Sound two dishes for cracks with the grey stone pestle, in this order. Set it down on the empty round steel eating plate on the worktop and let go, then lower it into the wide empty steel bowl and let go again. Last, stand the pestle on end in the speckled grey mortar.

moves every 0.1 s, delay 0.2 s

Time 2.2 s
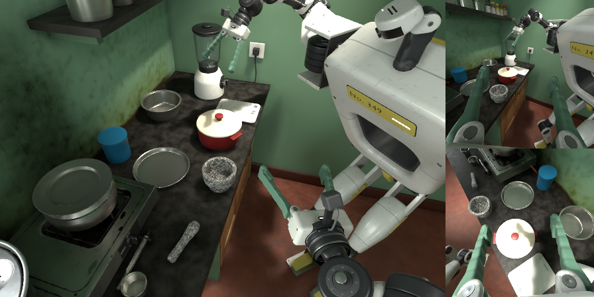C542 R493624509449573454426489566124e597590573 L537612359489507599599509511124e615636269

hold
R497502494
R493505485500500500494
R487509473500499499500
R481512461500498499496
R478514455500498499500
R477514453499499499496e442502497
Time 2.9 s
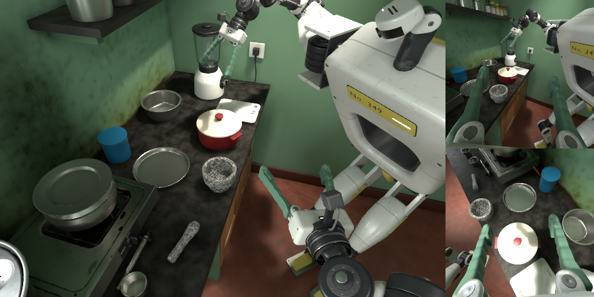C542 R488627498451574454425490565114e585589574 L537612359489507599599509511124e615636269

R477514453499499499500e439506494
R477514453500498500496
R478515453500498500500
R478514452499499499496
R479515452499499499500
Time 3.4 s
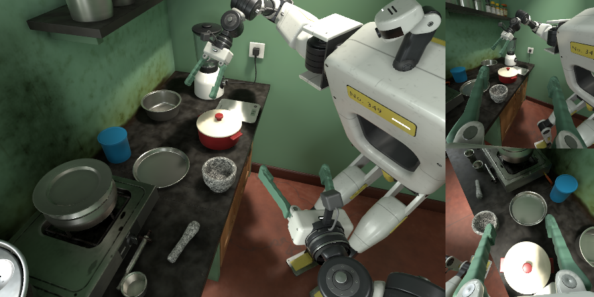C542 R475636473454574452422492563106e552591569 L537612359489507599599509511124e615636269

R481516452500498499495
R483517452
R485518452500499500495
R488519451500498500500
R490520450499498499495e461515462
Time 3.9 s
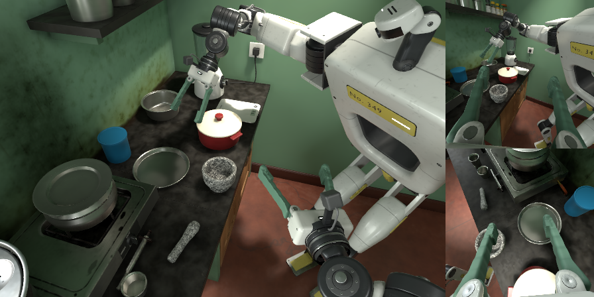C542 R465645446457575450421494560092e521599553 L537612359489507599599509511124e615636269

R493521451499498499500e466512461
R496521451500498499495e468515459
R499523451500498499500e472517460
R502525452499498499495
R506524453499498500500
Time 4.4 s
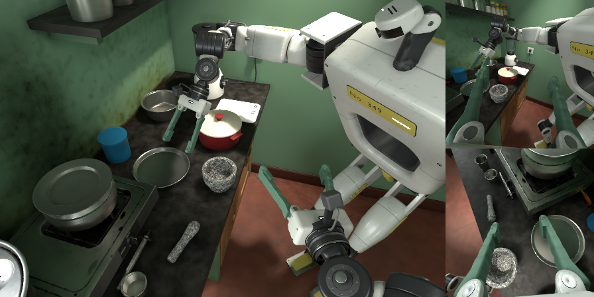C542 R461658417462576448418497557079e502608530 L537612359489507599599509511124e615636269

R510525453500497500495
R511526454500497499500
R511527455499498499495
R511529455499498499500
R510530456500498500497
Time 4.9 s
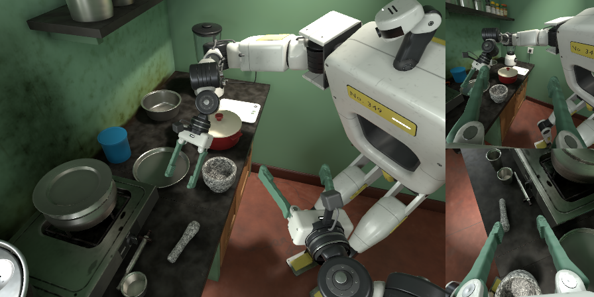C542 R466672391465576446415499553067e493618509 L537612359489507599599509511124e615636269

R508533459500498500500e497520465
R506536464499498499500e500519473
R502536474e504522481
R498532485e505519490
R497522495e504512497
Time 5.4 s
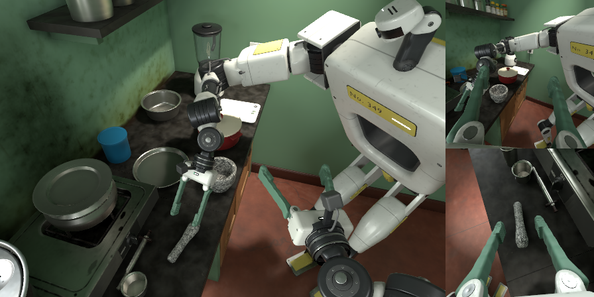C542 R469691372468577445413501550064e492630491 L537612359489507599599509511124e615636269

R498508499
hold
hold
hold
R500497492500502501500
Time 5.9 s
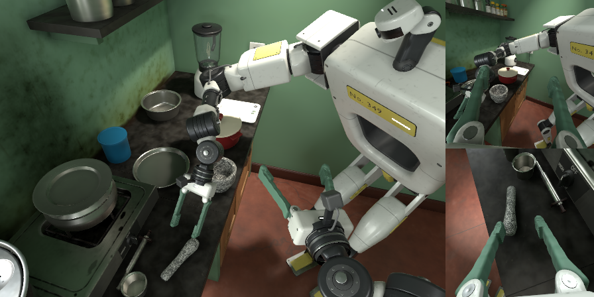C542 R469695371468577444413500550064e493633490 L537612359489507599599509511124e615636269

R499495483499504501500
R499496475499506501500
R498499471499507501500
R499503475499506501500
R499506482499505501500
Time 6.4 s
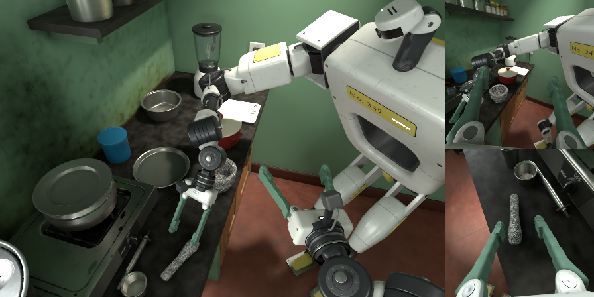C542 R468693362463575446418500557064e493634479 L537612359489507599599509511124e615636269

R500504491
R500501497
hold
hold
R498509497500500501497
R495519493499500501493
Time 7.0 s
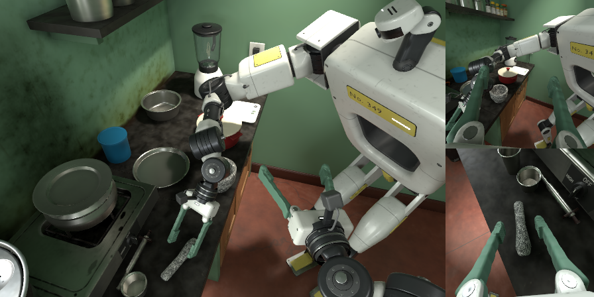C542 R468695357460575447420500561064e493636474 L537612359489507599599509511124e615636269

R494524491499500500500
R493523491499500500490
R494521491
R496517493
R498509496
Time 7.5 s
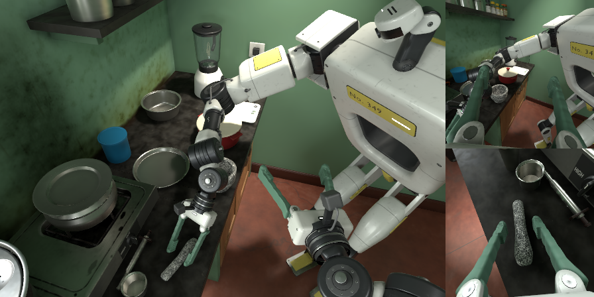C542 R465706352459574447420500561054e496640471 L537612359489507599599509511124e615636269

R499503499
hold
R500500501500501500460
R500500500500501500460
R500500500500500500460
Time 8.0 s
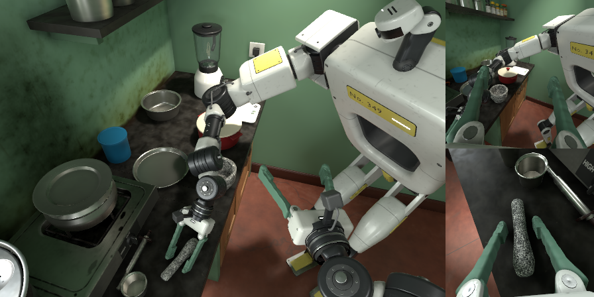C542 R464709351459574446420500561054e496641470 L537612359489507599599509511124e615636269

R500500500500500500460
R500500500500500500466
hold
hold
hold
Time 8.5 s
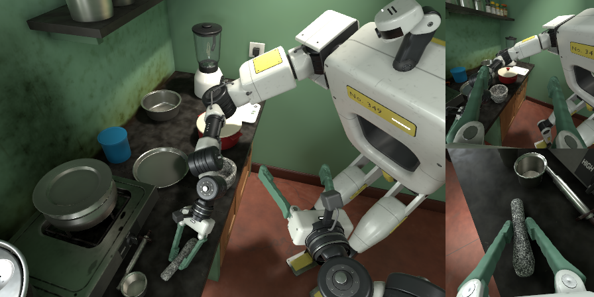C542 R464709351459574447421500561025e496642470 L537612359489507599599509511124e615636269

R500485500
R500469501
R498455505500501500500
R497449511500503500500
R493449520501505500500
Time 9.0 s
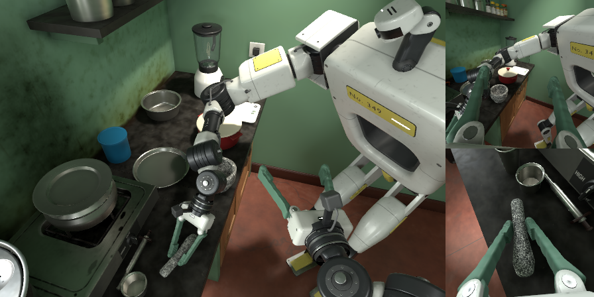C542 R464695353458574447421500562025e494637471 L537612359489507599599509511124e615636269

R490454528501506500500
R487462536500508500500
R484469543500510500500e493479524
R483478549501511500500
R482485552501512500500
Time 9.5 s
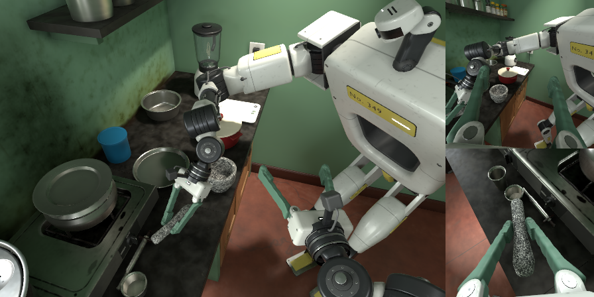C542 R458675371451573453431500572025e490627479 L537612359489507599599509511124e615636269

R482493553500512499500e499482533
R482498554500512499500e500480536
R482502555501512500500e501478537
R483505554501512500500e504485535
R483507553500512500500e508494534
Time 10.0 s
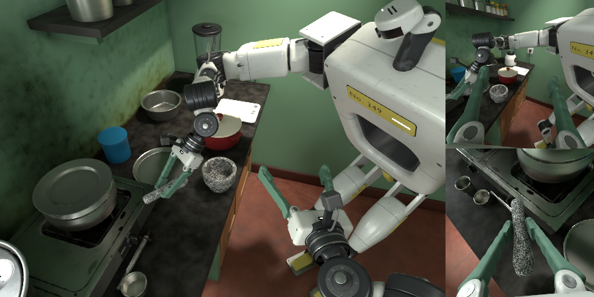C542 R449673400442574465448500586025e490617498 L537612359489507599599509511124e615636269

R484511553500512500500e511501533
R484515552500512500500e512502532
R484517550500512500500e512501530
R484520549501511500500e514507529
R485523548501511500500
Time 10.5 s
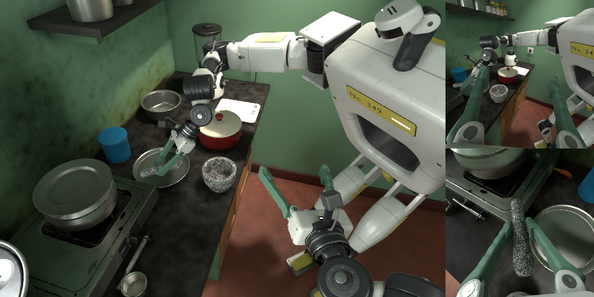C542 R441680425436574477467500594025e496617516 L537612359489507599599509511124e615637269

R486526547500510500500
R487527544500510500500
R490524536500508500500
R493519526500506500500
R496510514
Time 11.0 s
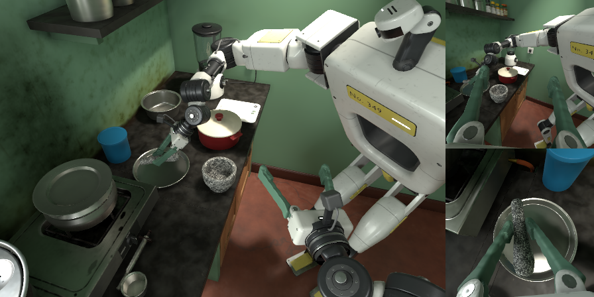C542 R433695451433574491486500599025e504621529 L537612359489507599599509511124e615636269

R499503505
hold
hold
hold
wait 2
R501498499
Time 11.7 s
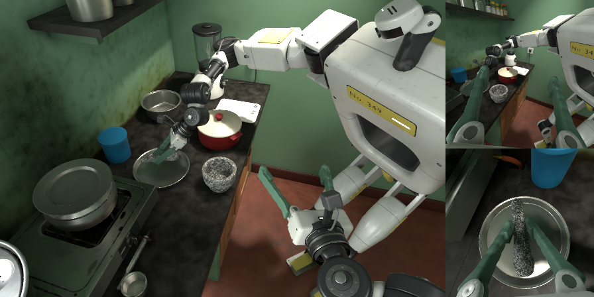C542 R432697453433574491487500599025e505621531 L537612359489507599599509511124e615636269

hold
R500499499
hold
hold
R500507501
R500515501
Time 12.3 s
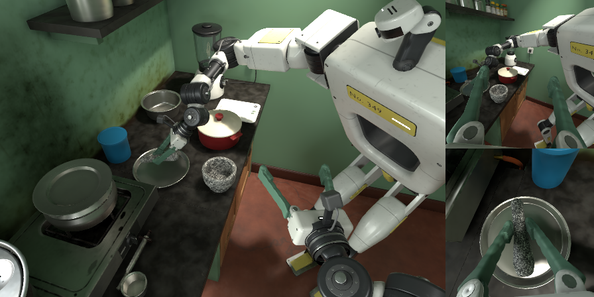C542 R432697453433574491487500599025e505621531 L537612359489507599599509511124e615636269

R500520500
R500520500
R500516501
R500512501499500500500
R500506500
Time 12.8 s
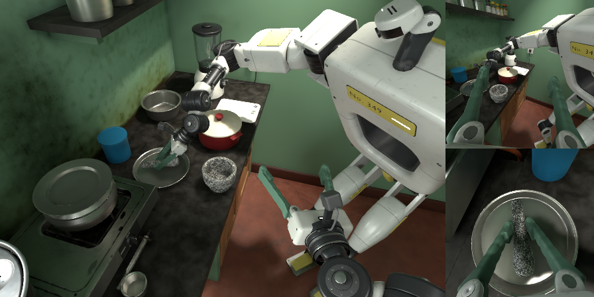C542 R432707453433574491487500599025e506625531 L537612359489507599599509511124e615636269

hold
hold
R500501500500500500535
hold
hold
hold
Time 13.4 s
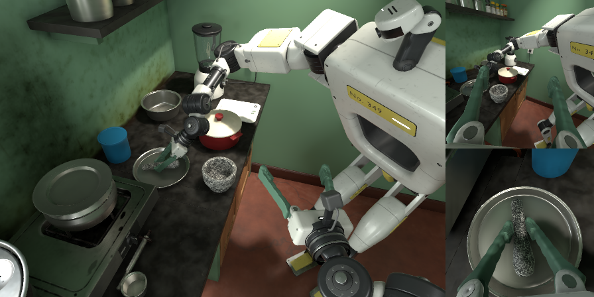C542 R432708453433574491487500599036e506626531 L537612359489507599599509511124e615636269

R500501501
hold
R502496500500500498500
R505486500501500494500
R507478500501500492500
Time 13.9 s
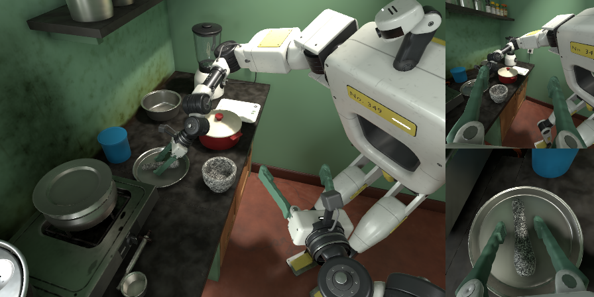C542 R432707453434574491487500599060e506625531 L537612359489507599599509511124e615636269

R508477500502500491500
R507483501502501493500
R503492501
R500498500
hold
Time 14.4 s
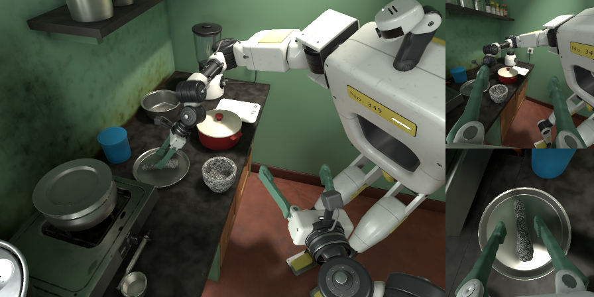C542 R435698453443582493488500599060e503621528 L537612359489507599599509511124e615636269

hold
hold
hold
R500500501
hold
hold
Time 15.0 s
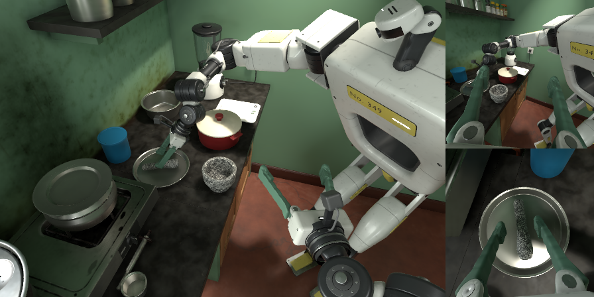C542 R435698453443582493488500599060e503621528 L537612359489507599599509511124e615636269

hold
R497511500500499500496e500500500
R493521500500499500494
R491523500
R493520500499500500500
R497512500
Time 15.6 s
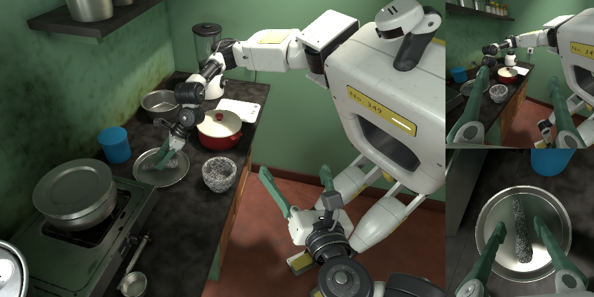C542 R433705453443582493487499599054e503623527 L537612359489507599599509511124e615636269

R499504500
hold
R500500499500500500460
R500500499500500500460
R500500500500500500460
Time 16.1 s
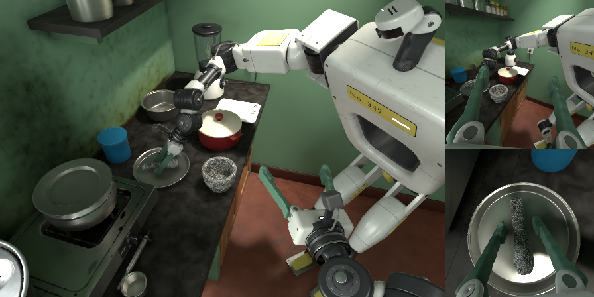C542 R432708453443582492487500599054e503624527 L537612359489507599599509511124e615636269

R500500500500500500460
R500500500500500500463
hold
hold
hold
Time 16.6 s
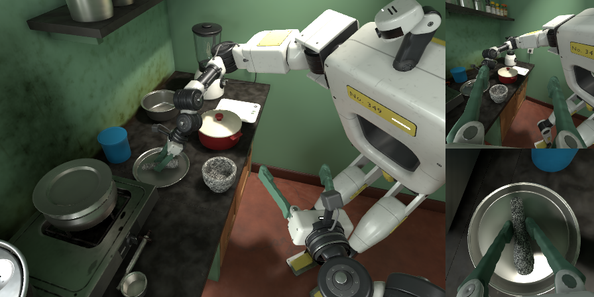C542 R432708453443582493487500599025e503624527 L537612359489507599599509511124e615636269

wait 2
R500487500
R500473502
R498462510500501500500
R498459520
R496463533500502500500
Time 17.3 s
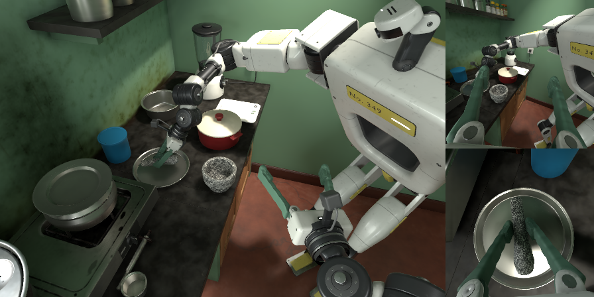C542 R432699455443582492487500599025e503620529 L537612359489507599599509511124e615636269

R494472542500504500500
R493482548500504500500
R493487550500504499500
R493491551500504500500
R493494551500504500500
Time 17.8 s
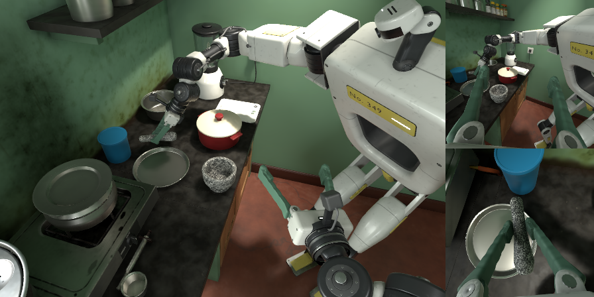C542 R428685480443582496494501600025e512611542 L537612359489507599599509511124e615636269

R494496552501504500500
R494497552501504500500
R493497551500504500500
R493497552500504500500
R493497552500504500500
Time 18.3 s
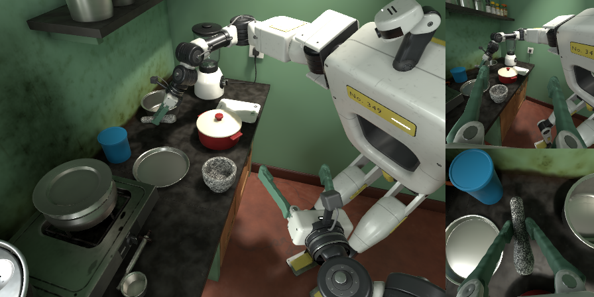C542 R425684505443582500501500600025e523605554 L537612359489507599599509511124e615636269

R494498552500504500500
R494499551500504500500
R494499551500504500500
R493499552501504501500
R494499550501504501500
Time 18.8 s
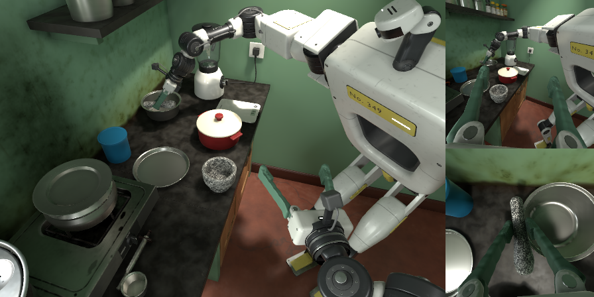C542 R421683537443582505509500600025e531599560 L537612359489507599599509511124e615636269

R495500542500503500500
R496500532500503500500
R498499517
R500499505
hold
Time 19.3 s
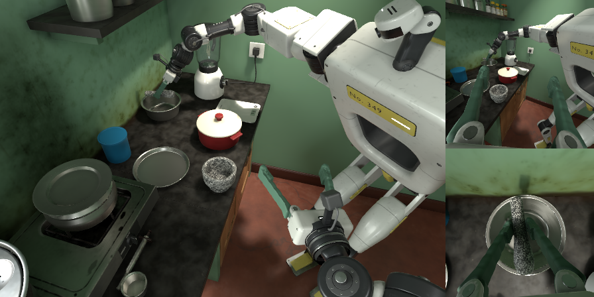C542 R419684553443582507513501599025e533598561 L537612359489507599599509511124e615636269

hold
R501510500
R501523499
R501532499
R501534499
R501535500
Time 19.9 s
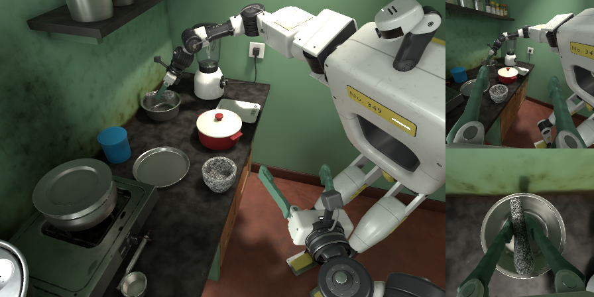C542 R419692554443582507513500599025e532600560 L537612359489507599599509511124e615636269

R501532500
R501525499
R501515500
R501507500500500499500
R501501500
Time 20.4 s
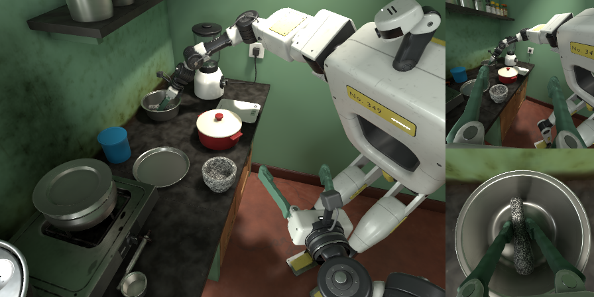C542 R419707553443582507513500599025e528606558 L537612359489507599599509511124e615636269

hold
hold
R500500500500500500525
hold
hold
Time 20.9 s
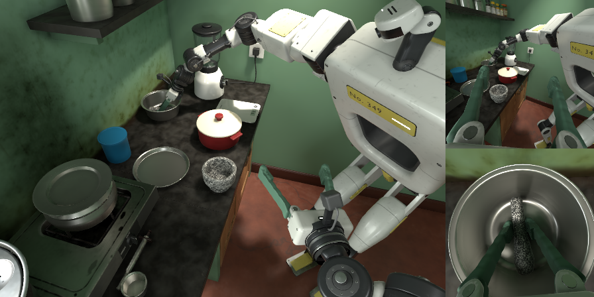C542 R419708553443582508513500599026e528606557 L537612359489507599599509511124e615636269

hold
hold
hold
R501499500
R502492499
R501484500
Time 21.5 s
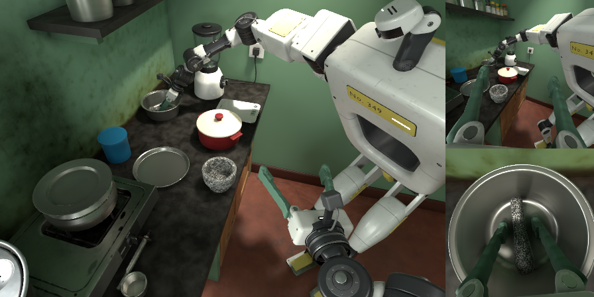C542 R419708553444582508513500599050e528606557 L537612359489507599599509511124e615636269

R495478501500500498500
R489478501499500496500
R484485501499500494500
R484493502500500494500
R490498501
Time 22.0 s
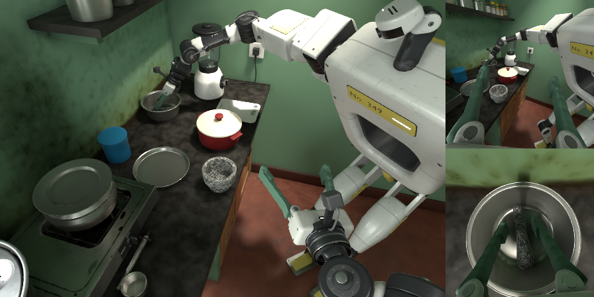C542 R415698554449586507513500599050e526606556 L537612359489507599599509511124e615636269

R497500500500500499500
R500500500
hold
R499502500500500500496
R498511500
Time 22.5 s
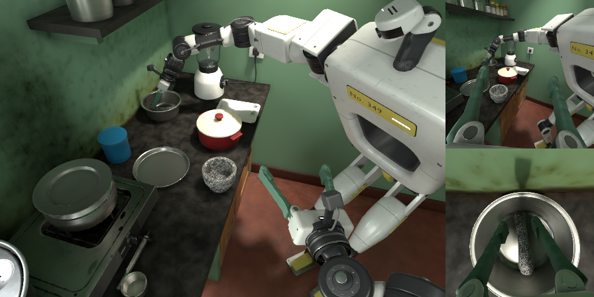C542 R413698554450587506513500599050e522608553 L537612359489507599599509511124e615636269

R497521501500501500494
R496524501
R496522501
R498512501
R500504500
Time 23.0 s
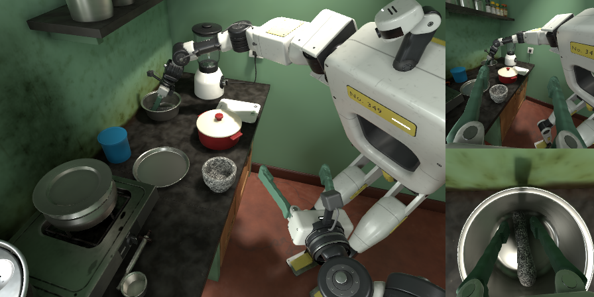C542 R411708555451587507514500599044e520613550 L537612359489507599599509511124e615636269

R500500500500500501490
R500500500500500501479
hold
hold
R500500500
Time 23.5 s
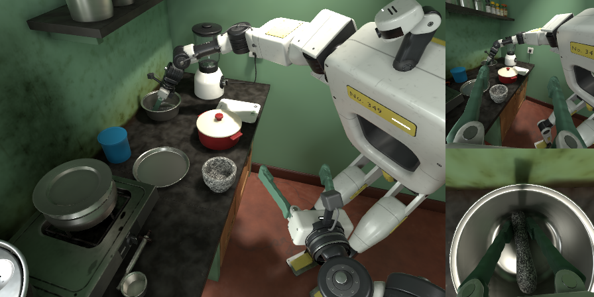C542 R411708555450586507514500599026e520613550 L537612359489507599599509511124e615636269

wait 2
R500490500501500502500
R500480500501500504500
R501473500500500506500
R501471499500500506500
R502471499501500506500
R502471500501500506500
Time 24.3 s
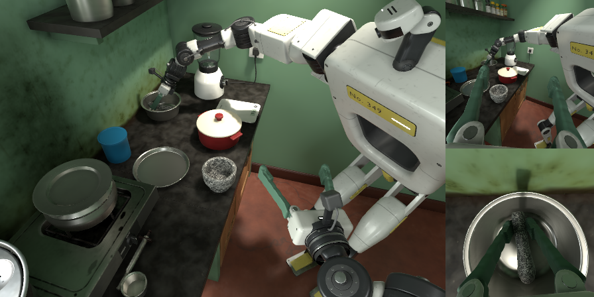C542 R412697554443581508514500599027e525607555 L537612359489507599599509511124e615636269

R504471500501500506500
R506471499501500506500
R510471498500500505500
R512472498500499504500
R512474499500499504500e518484510
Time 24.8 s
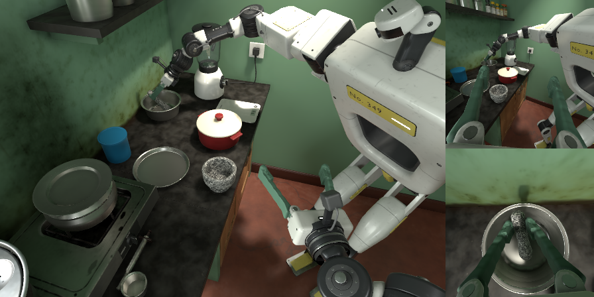C542 R415681554434575510514500599026e534597561 L537612359489507599599509511124e615636269

R510478499500500503500e516490508
R507486499e509493504
Re502497501
hold
R499499499500500501500
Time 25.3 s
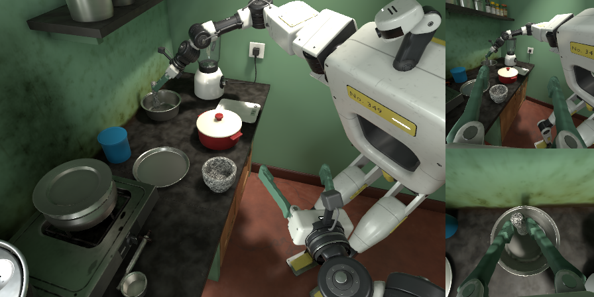C542 R419674553432573510514500599026e540592565 L537612359489507599599509511124e615636269

hold
hold
R500499500500500500490
R500499500500500500490
R500499500500500500490
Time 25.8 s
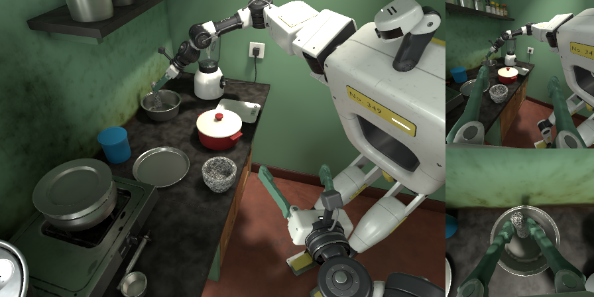C542 R419674553432572510514500599025e540592565 L537612359489507599599509511124e615636269

hold
hold
hold
R500486500
R501471499
R503459498500499501500
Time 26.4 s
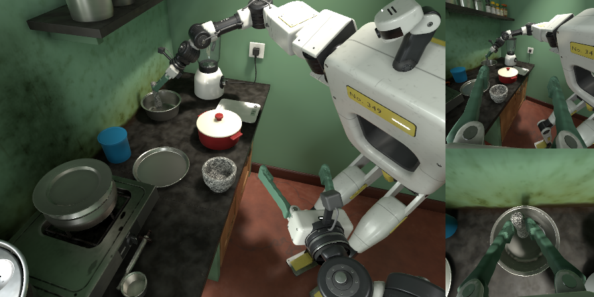C542 R419672553432572510514500599025e541591565 L537612359489507599599509511124e615637269

R505456492500497501500
R514466478500492500500
R523481463500486500500e520490507
R528491455500483501500
R530494453500482501500
